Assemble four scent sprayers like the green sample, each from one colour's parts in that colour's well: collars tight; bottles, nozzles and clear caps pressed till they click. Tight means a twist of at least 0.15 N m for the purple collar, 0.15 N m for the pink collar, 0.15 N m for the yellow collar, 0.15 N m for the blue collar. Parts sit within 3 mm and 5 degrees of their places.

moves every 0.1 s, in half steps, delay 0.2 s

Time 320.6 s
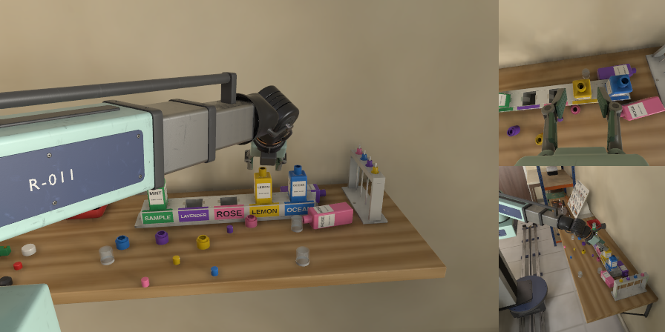C524 R511592469494577564599513494047e502545415

R577494546457554543500
R579496548455556539495
R581500548455556537500
R581502548455558533496
R581506548453560531500
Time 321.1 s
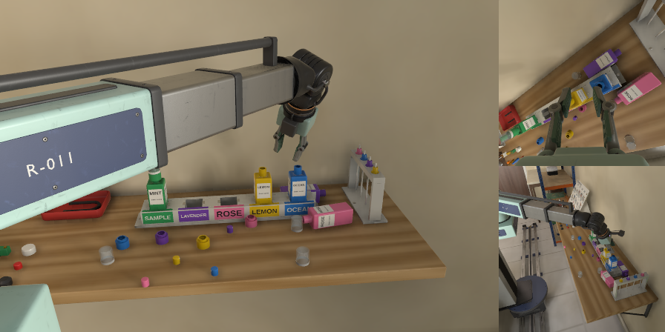C524 R528590478487590541580534451036e522537438

R579510546451560527496
R579518546452560523500
R575530543452560519500
R561556535454558515497
R545580527458552511500
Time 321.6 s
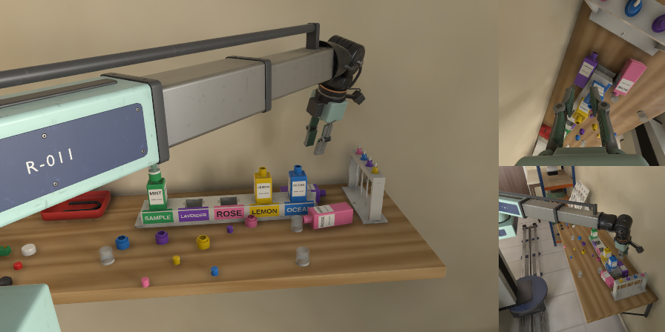C524 R545592488479596516543524413027e543537462

R526588515468538507500
R512578506478524504500
R504552500488512502500
R500530498
R500512500
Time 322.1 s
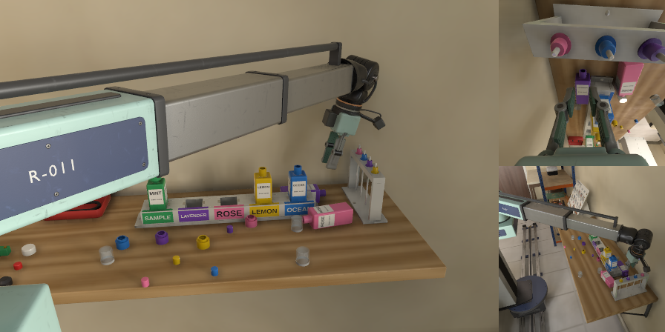C524 R552607493474597498512501401024e552551474

R498504500500502500500
hold
hold
hold
hold
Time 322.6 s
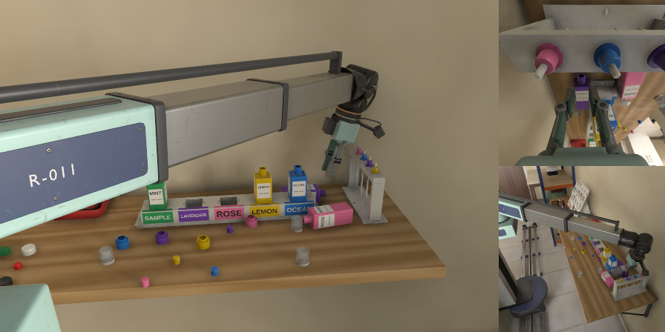C524 R552610493474597497510500401024e552553475

hold
R498520500
R496540500
R492558500
R492564500
R492560500
R494552500
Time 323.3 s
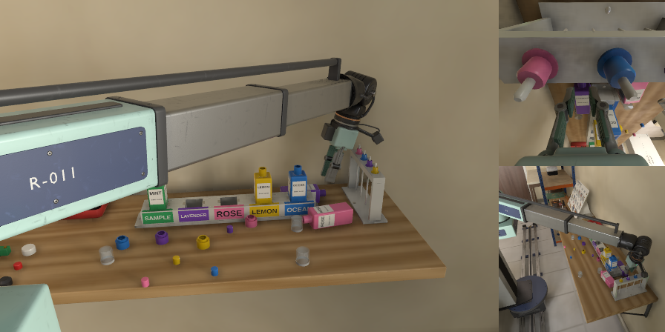C524 R551616492474597497510500401024e551560475

R494536500
R496520500
hold
hold
R500500500500500500475
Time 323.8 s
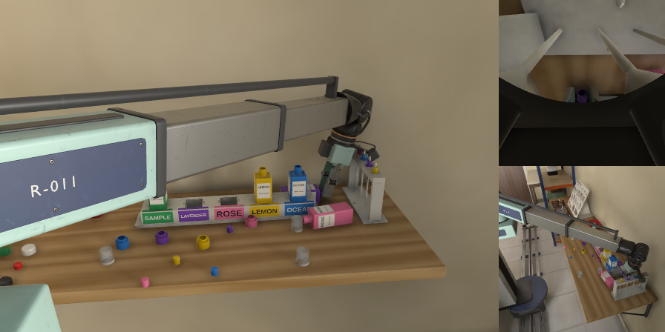C524 R550625492474597497510500401024e550567475

hold
hold
hold
hold
hold
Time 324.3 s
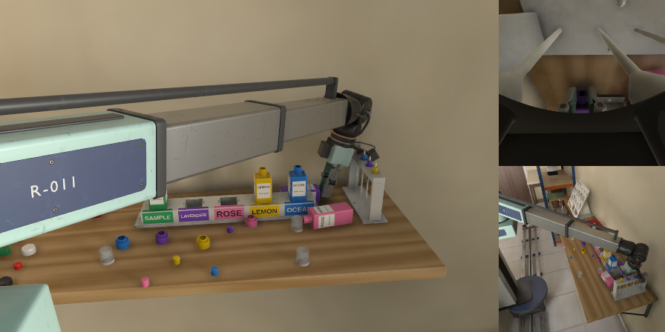C524 R550625492474597497510500401018e550567475

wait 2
R500470500
R500436500
R500398500502500500500
R500378498504498500500
R500368500506496500500
R500362500508494500500
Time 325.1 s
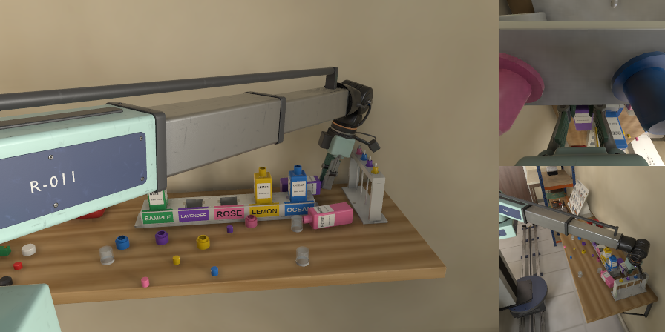C524 R550614493474597498510500401018e550554474

R500360502508492498500
R500360500510492498500
R498360500510492498500
R494362498512490500500
R484364496518486498500
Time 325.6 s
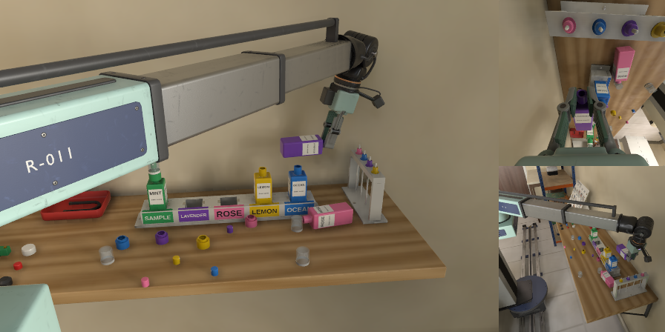C524 R550585493475597502515506401018e549527471

R468368491524480496500
R444376485534474493500
R422390480542468489500
R402410476550462485500
R389428472554458481500
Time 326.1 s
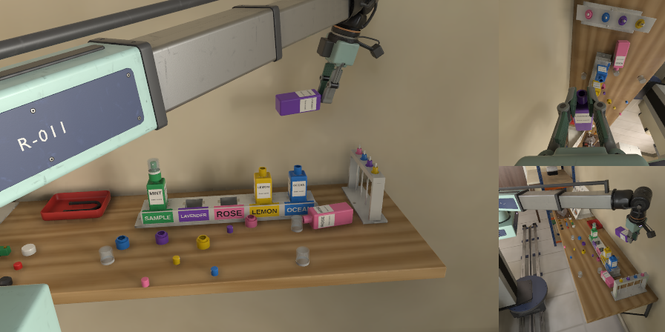C524 R544556491477596515529522407018e540503461

R379448468558454477500
R373464465561454473500
R369478463561456469500
R367486463559460465500
R365496463559462461500
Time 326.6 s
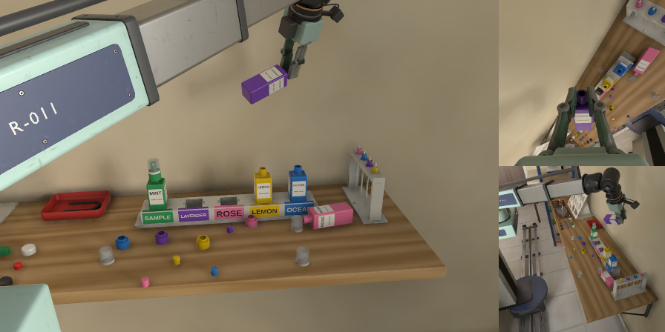C524 R520543485482586547560548436018e512500435

R367502463557464459500
R367512463557466455500
R369520463557468453500
R373534463557472449500
R381550466555474449500
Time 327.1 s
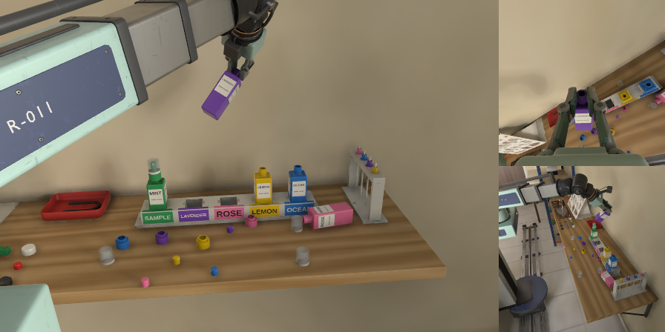C524 R491543477488564576587544477018e482513411

R399574470549480451500
R420596476541486457500
R452618485531492467500
R478630492521494474500
R494636498514496482500
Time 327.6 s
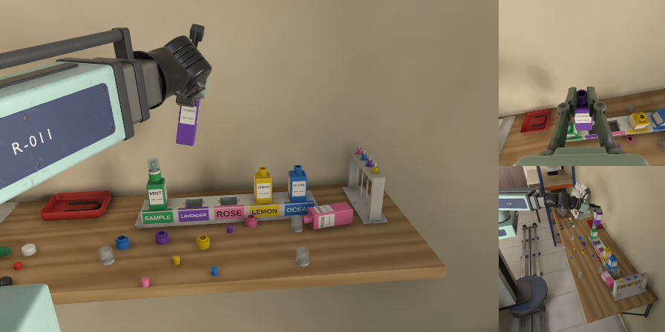C524 R469555471492538592599517502018e463533396

R500634500512496484500
R500614500508498488500
R500588498
R500554498
R500528500500500498500
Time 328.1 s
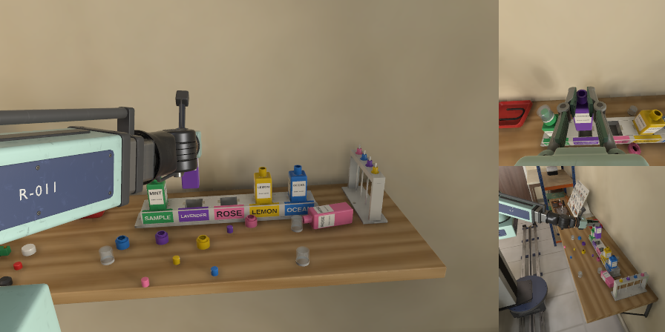C524 R467582470493526596600502506018e460561394

R500512500
hold
hold
hold
hold
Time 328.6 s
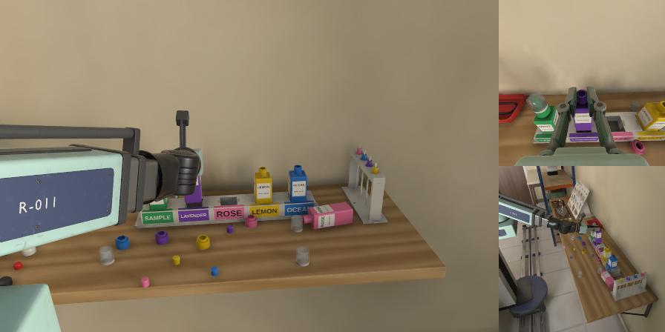C524 R467590470494526596600500506018e460567394

R500506500
R500516500
R500526500
R500532500
R500540500
R500548500
R500546500
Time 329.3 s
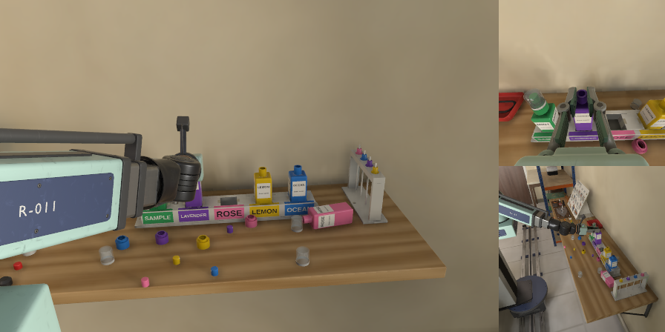C524 R467594470494526596600500506018e460571394

R500540500
R500530500
R500526500
R500528502
R500524500494498500500
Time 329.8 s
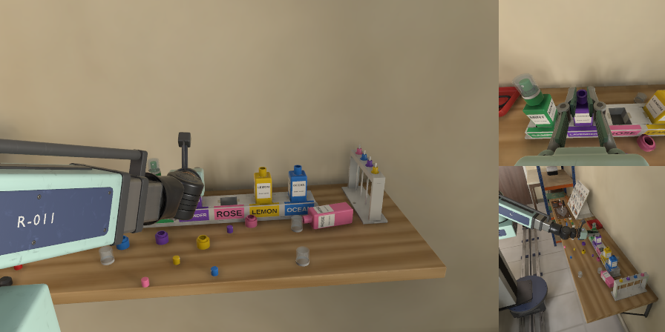C524 R467601470494524597600500506018e461578394

R500514500
R500504500
R500500500
R500498500
hold
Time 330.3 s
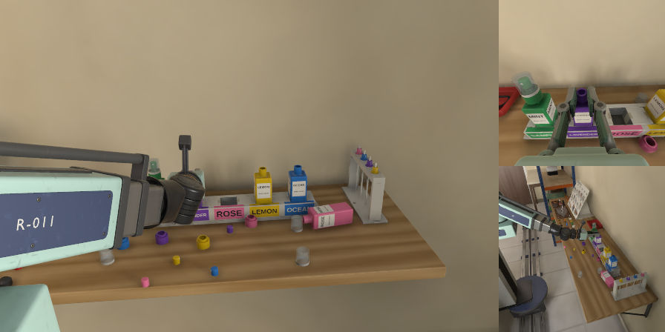C524 R467602470493524597600500507018e461578394

hold
hold
R500498500500500500514
hold
hold
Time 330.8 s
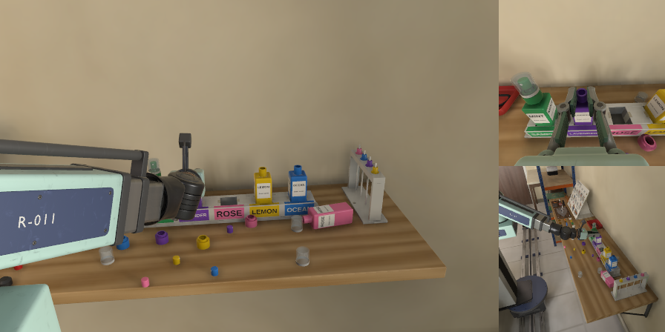C524 R467602470493526596600500507018e461577395

hold
R500500500
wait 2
R500480476
R503458454500500502500
R503424440492502508500
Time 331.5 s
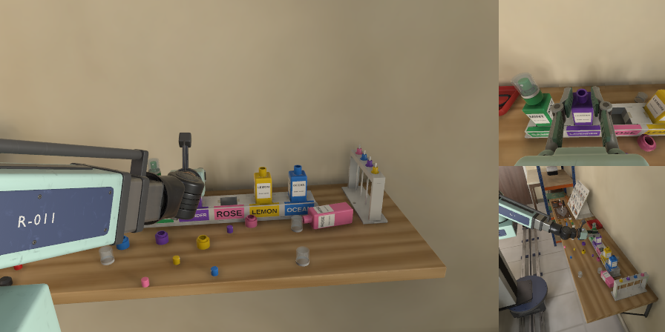C524 R467601470493526596600500507032e461576394

R507404448484506516503
R527412471474510521500
R548436487467514527500
R570458501461518531500
R596472506455526537500
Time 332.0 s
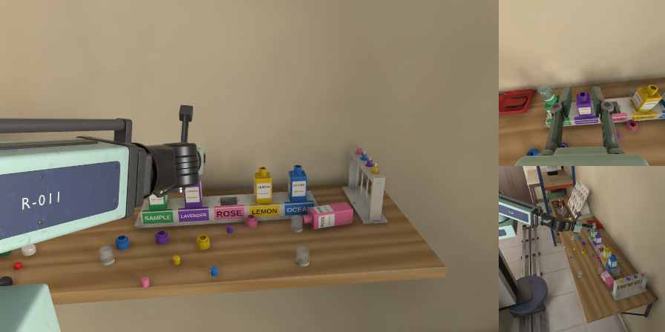C524 R470584460494538592599511502035e462557386

R618480506449532541504
R636490505445538541500
R642496505443542539500
R644500503443546535500
R642504503443548531505
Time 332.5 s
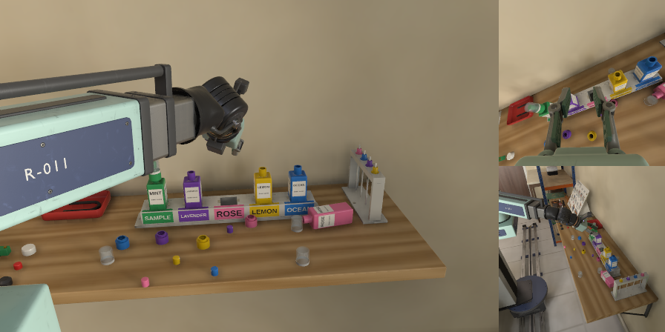C524 R494580462497567574590534472039e482540399

R642508505445552527500
R640512505445554525500
R640520505448558519500
R638530505448558515504
R626552504450558511500
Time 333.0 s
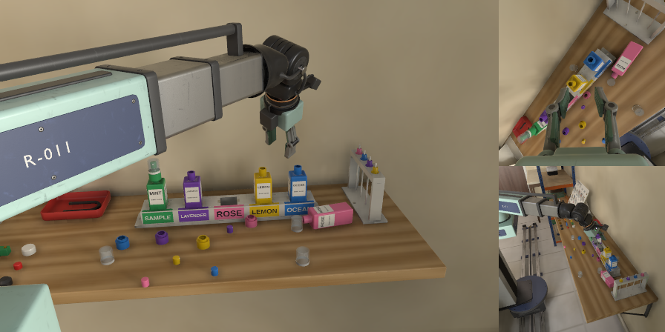C524 R521581462502589545567532433044e502532414

R610574504452556507500
R576602502460546503500
R542616501470534499500
R514612498482522498500
R504590498488514498500
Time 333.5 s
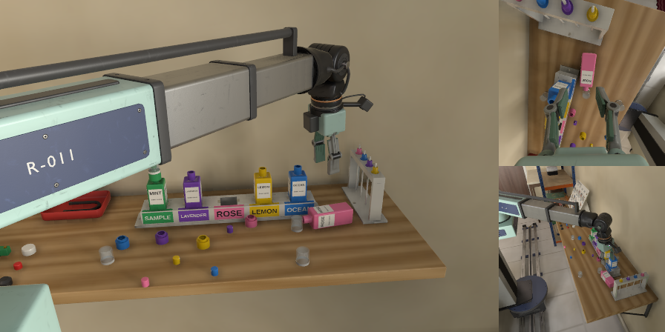C524 R546598463507599508531506405048e526540439

R500556498494508498500
R500532500
R498512500498502500500
hold
hold
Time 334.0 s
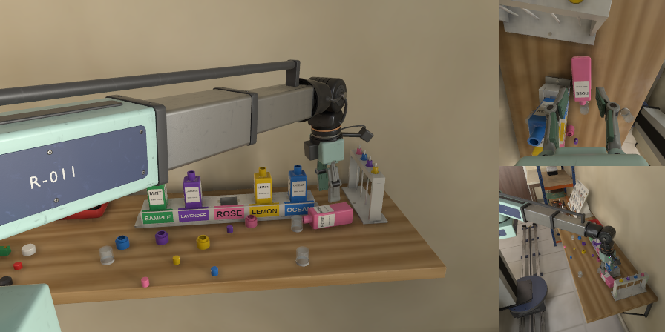C524 R546611463509600502524500403048e526551442

R500500500
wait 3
R500520500
R502540502
R502560502
R504564502
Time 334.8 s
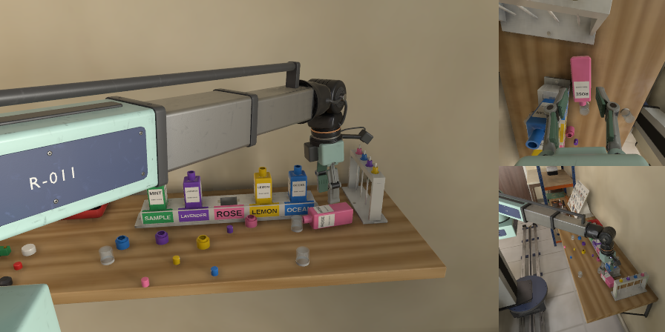C524 R546613462508600502524500403048e526554442

R502560500
R502552500
R502534500
R500520500
hold
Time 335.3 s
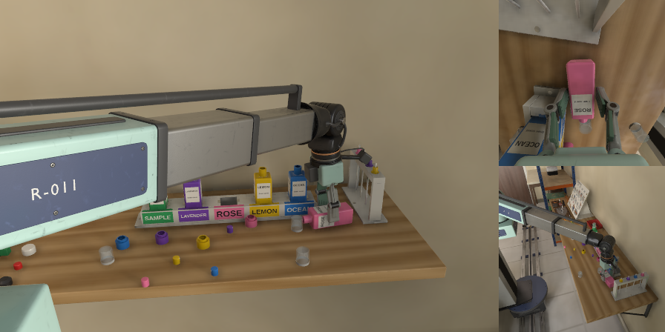C524 R547625463508600502524500403048e527563442

R500502500
R500500500502500500460
R500500500502500500460
R500500500500500500460
R500500500500500500460
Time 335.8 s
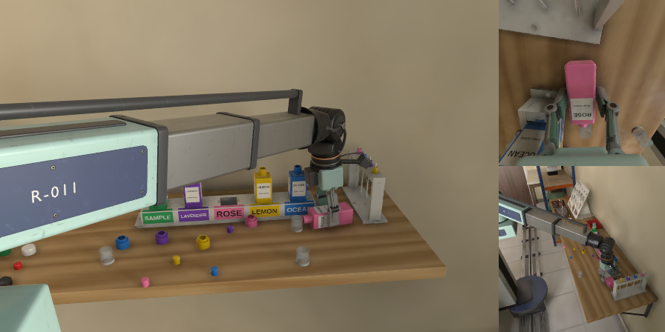C524 R547626463508600502524500403043e527565442

hold
hold
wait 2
R500472500
R500440500
R500404500502504500500
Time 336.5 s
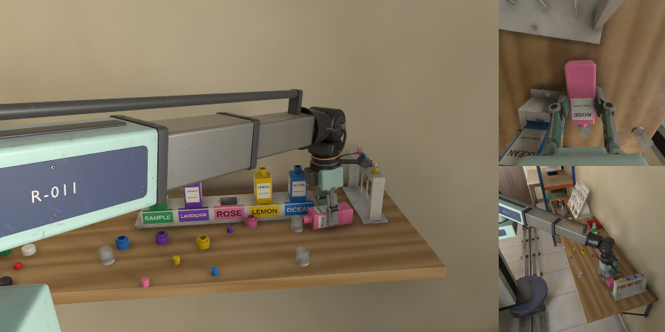C524 R547626463508600502524500403039e527565442

R500386500506508500500
R500374502512512502500
R498370502518518504500
R484376504526528507500
R466388505536538511500
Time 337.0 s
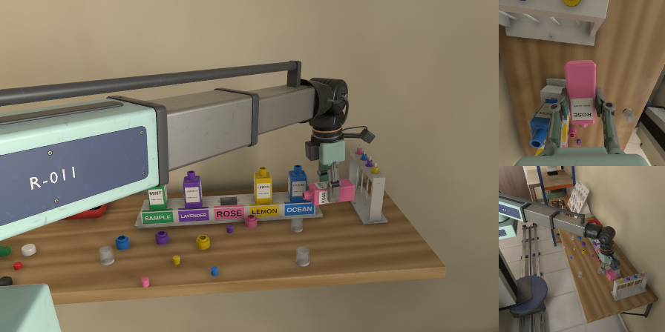C524 R547605463508599506519505402039e526544439

R446412509544546515500
R432434511550552521500
R424456512552552525500
R420470514551552529500
R418480514551550533500
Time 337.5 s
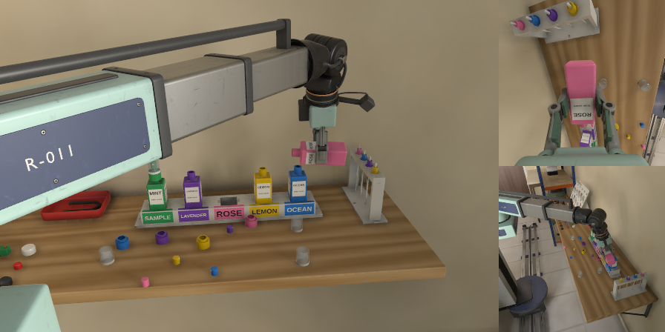C524 R537584465504595532487533406039e518531425

R416486514551548537500
R416490514551546541500
R416492514549544543500
R416496512549540547500
R416498512549536549500
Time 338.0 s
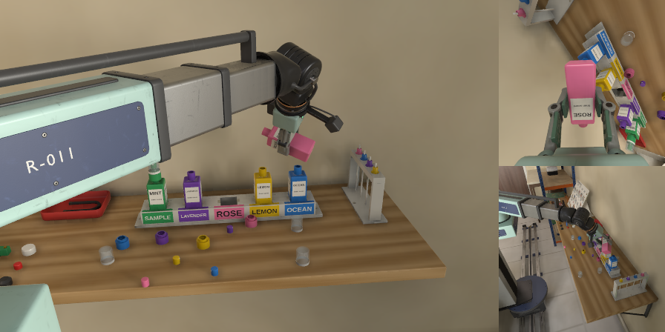C524 R521581468500579561450553432039e506535413

R416504512547534553500
R416506512547530555500
R418512512547526557500
R422518510547522559500
R428534511547518561500
